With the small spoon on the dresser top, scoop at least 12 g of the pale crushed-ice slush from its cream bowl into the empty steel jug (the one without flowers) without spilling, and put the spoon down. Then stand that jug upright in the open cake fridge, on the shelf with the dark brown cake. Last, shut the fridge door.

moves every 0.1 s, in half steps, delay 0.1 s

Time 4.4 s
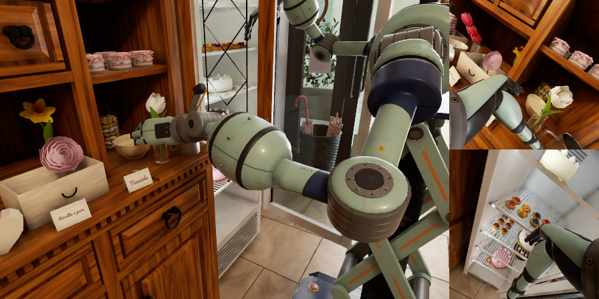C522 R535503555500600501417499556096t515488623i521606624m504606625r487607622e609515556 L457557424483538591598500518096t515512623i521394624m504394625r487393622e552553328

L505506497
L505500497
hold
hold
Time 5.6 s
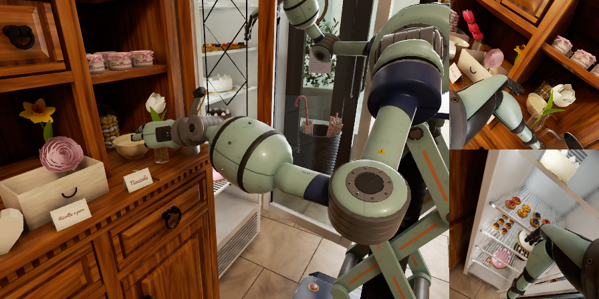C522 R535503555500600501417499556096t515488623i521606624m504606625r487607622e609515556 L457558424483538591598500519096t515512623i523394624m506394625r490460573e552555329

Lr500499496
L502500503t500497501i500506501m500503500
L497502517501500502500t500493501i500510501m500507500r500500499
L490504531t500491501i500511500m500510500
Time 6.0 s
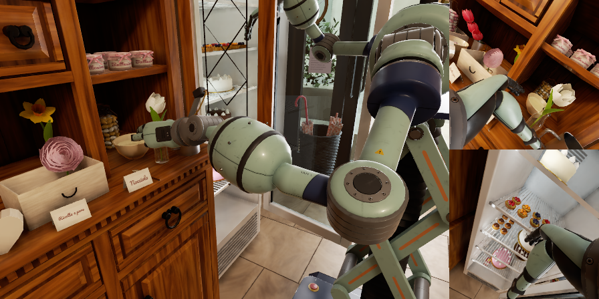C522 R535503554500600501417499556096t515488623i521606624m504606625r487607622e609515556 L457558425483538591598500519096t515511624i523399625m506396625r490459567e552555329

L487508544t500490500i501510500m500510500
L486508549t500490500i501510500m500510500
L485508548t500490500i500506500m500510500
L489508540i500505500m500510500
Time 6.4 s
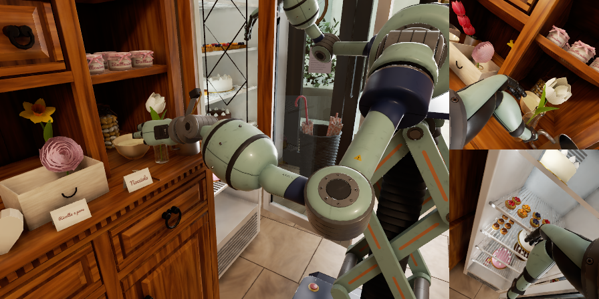C522 R535503555500600501417499556096t515488623i521606624m504606625r487607622e609515556 L453560436483537591598500519071t515497624i524413625m506409625r490460566e547561338

L495508531t500494500i500504500m500505500
L497508524t500495500m500504500
L498508518t500489500i499505500m500505499r500500499
L500506517t500499500i500501500m500501500r499500500
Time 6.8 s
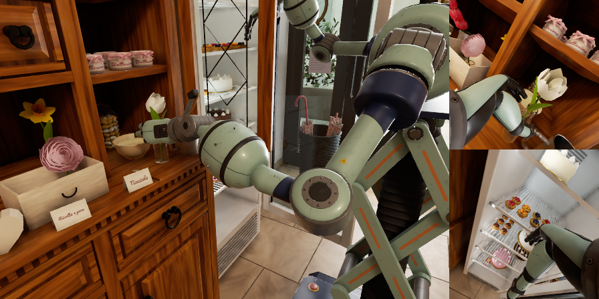C522 R535503555500600501417499556096t515488623i521606624m504606625r487607622e609515556 L451562443483537591598500519057t515489624i524418625m506417625r490460566e544565346

L500506514t500501500r500500501
L501502509r500500501
Li500499500
hold
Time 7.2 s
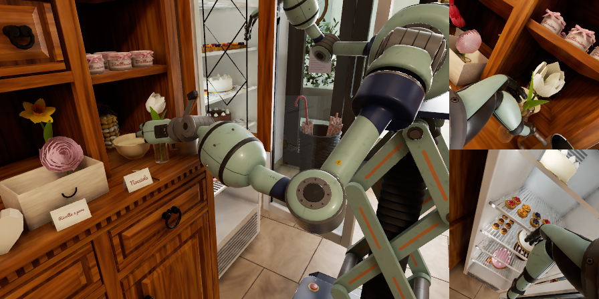C522 R535503555500600501417499556096t515488623i521606624m504606625r487607622e609515556 L450563446482537591598500519055t515488624i524418625m506418625r490460567e543568349

hold
Lt500496500i500504500m500503500
Lt500495500i500505500m500505500
Lt500495500i500505500
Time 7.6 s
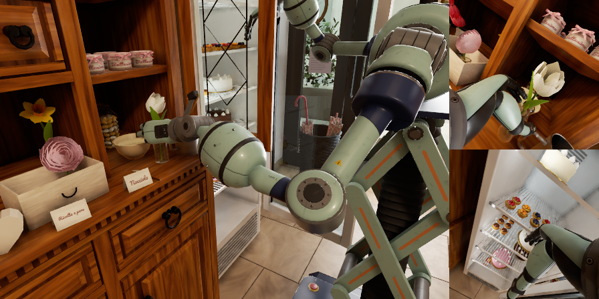C522 R535503555500600501417499556096t515488623i521606624m504606625r487607622e609515556 L450563446482537591598500519052t515486624i524420625m506419625r490460567e543568349

Lt500496500i500505500m501505500
Lt500496500i500505500m501505500
Lt500496500i500505500m500505500
Lt500496500i500505500m500505500
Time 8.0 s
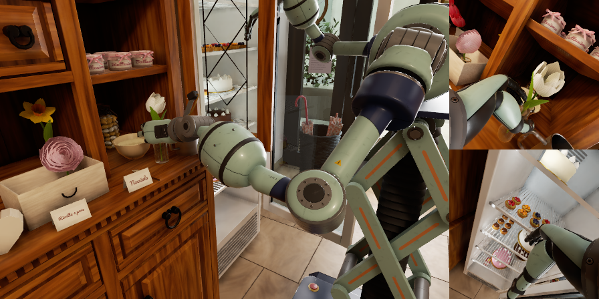C522 R535503555500600501417499556096t515488623i521606624m504606625r487607622e609515556 L450563446482537591598500519040t515481624i524427625m507426625r490460567e543568349

Lt500496500i500505500m500505500
Lt500496500i500505500m500505500
Lt500496500i500505500m500505500
Lt500495500i500505500m500505500
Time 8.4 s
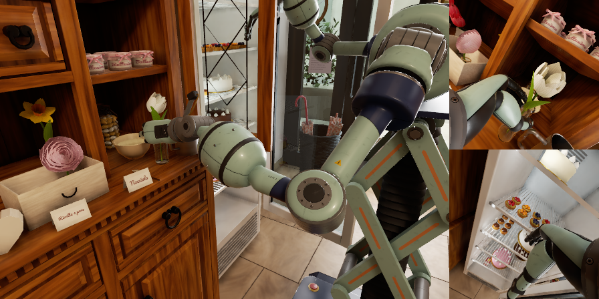C522 R535503555500600501417499556096t515488623i521606624m504606625r487607622e609515556 L450563446482537591598500519029t515476625i524433625m506432625r490460567e543568349

Lt500495500i500505500m500505500
Lt500499500i500501500m500501500
Lt500493498i499503499m500503499r500500499
L503500498t501486496i499506498m499505497r500500497
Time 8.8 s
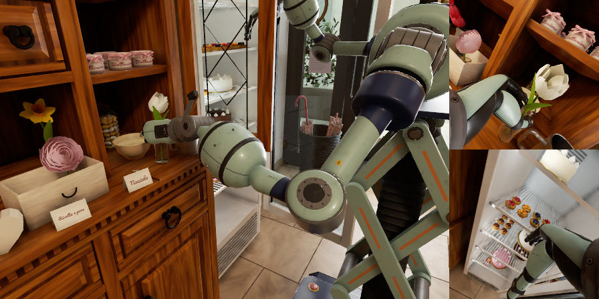C522 R535503555500600501417499556096t515488623i521606624m504606625r487607622e609515556 L450563446482537591598500519024t515474625i524436626m507435626r490460567e543568349

Lt501482495i499509497m499508496
Lt501484495r500500497
Lt501483495i499509497m500509497r500500497
Lr500500497
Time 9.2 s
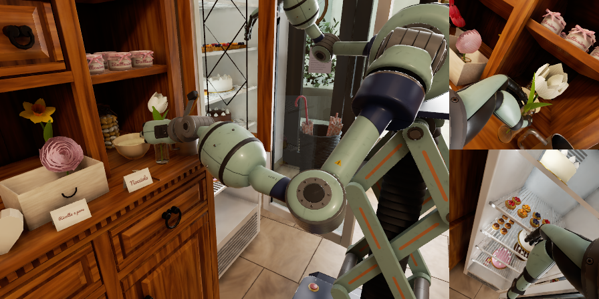C522 R535503555500600501417499556096t515488623i521606624m504606625r487607622e609515556 L450563446482537591598500519021t515472624i524437625m506436625r490460563e543568349

Lr500500497
hold
Lr500499497
hold
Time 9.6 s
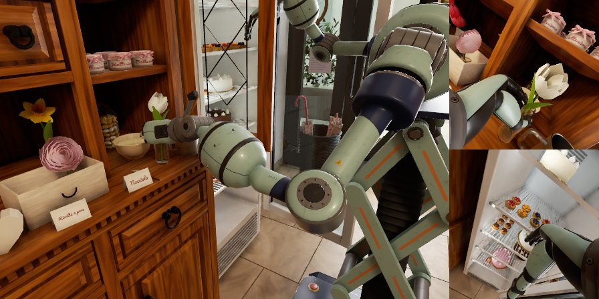C522 R535503555500600501417499556096t515488623i521606624m504606625r487607622e609515556 L450563446482537591598500519021t515472624i524437625m507436625r490460559e543568349

hold
L504500499r500499498
hold
hold
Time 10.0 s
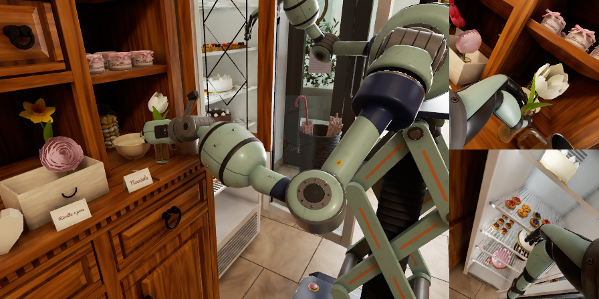C522 R535503555500600501417499556096t515488623i521606624m504606625r487607622e609515556 L450563446482537591598500519021t515472624i524437625m507436625r490458556e543568349

hold
L502490496
L501480492
L499462481501498502500
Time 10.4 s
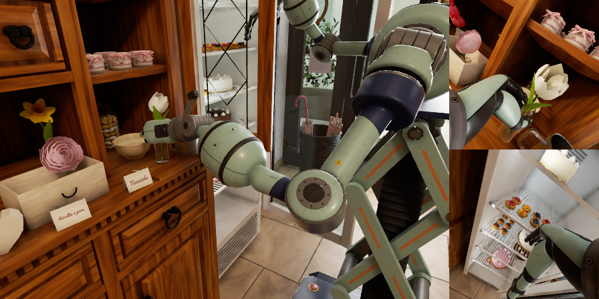C522 R535503555500600501417499556096t515488623i521606624m504606625r487607622e609515556 L450563446483538591598500519021t515472624i524437625m507436625r490458556e543568349

L495448469501494502500e479476498
L490442451500490500500e483474493
L485448434500486500500t503483495r500499500e487478492
L480466424500480500500e497488492
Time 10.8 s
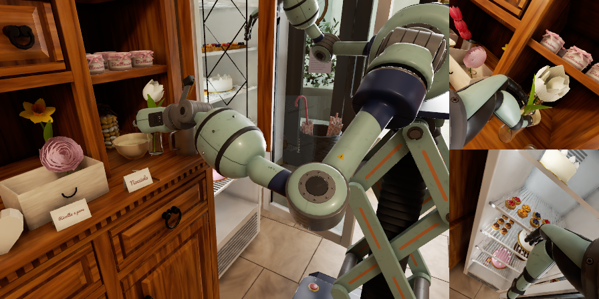C522 R535503555500600501417499556096t515488623i521606624m504606625r487607622e609515556 L448552438477537590597500524021t515472624i524437625m507436625r490458556e541563345

L474484415500476500500e504500495
L472494409500474500500e506506498
L471500408500474500500e506508501
L471498408501474502500e502508506
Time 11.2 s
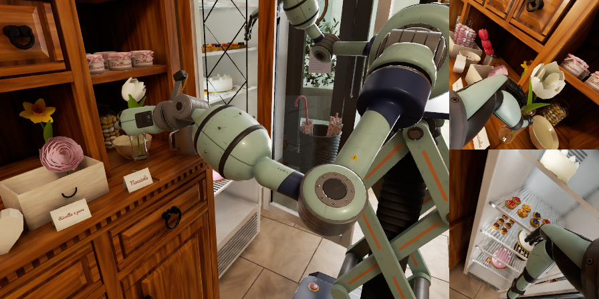C522 R535503555500600501417499556096t515488623i521606624m504606625r487607622e609515556 L441549419462538584591500541021t516472624i524437625m507437625r490457556e545561340

L472498409501474502500e499508508
L472502412500474500500e495508511
L471508418500478500500e492506513
L475520434500486500500e489504513
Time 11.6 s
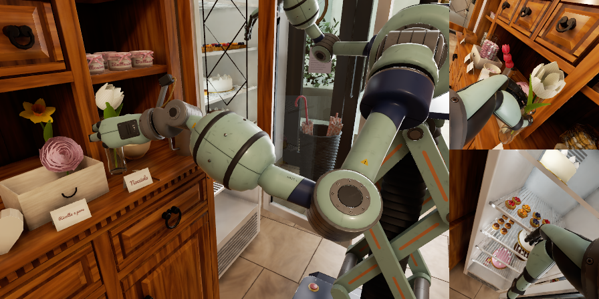C522 R535503555500600501417499556096t515488623i521606624m504606625r487607622e609515556 L433549400446537576582500558021t516472624i524437625m507437625r490457556e548562337

L479532453e488504514
L489542474500498500500e491510519
L500544490e493516525
L506536498500498500500e493518525
